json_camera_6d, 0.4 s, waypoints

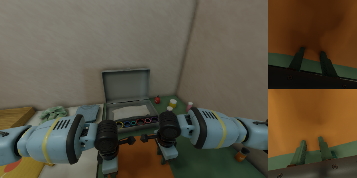R 125 310 446, 1 88 47, -21 -46 86, 30. L -86 330 408, 0 89 46, 19 45 -87, 39. Base. Head -7 28. Camera 1275, 0 -89 -46
{"right": {"position": [0.125, 0.310, 0.446], "rotation": [-0.977, 0.106, -0.183, -0.211, -0.457, 0.864], "gripper": 0.030}, "left": {"position": [-0.086, 0.330, 0.408], "rotation": [0.981, -0.088, 0.173, 0.194, 0.455, -0.869], "gripper": 0.039}, "base": [0.000, 0.000, 0.000], "head": [-0.125, 0.484]}

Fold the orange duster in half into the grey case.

{"right": {"position": [0.125, 0.312, 0.448], "rotation": [-0.977, 0.106, -0.183, -0.211, -0.456, 0.864], "gripper": 0.028}, "left": {"position": [-0.086, 0.332, 0.409], "rotation": [0.981, -0.088, 0.173, 0.194, 0.454, -0.870], "gripper": 0.029}, "base": [0.000, 0.000, 0.000], "head": [-0.125, 0.484]}
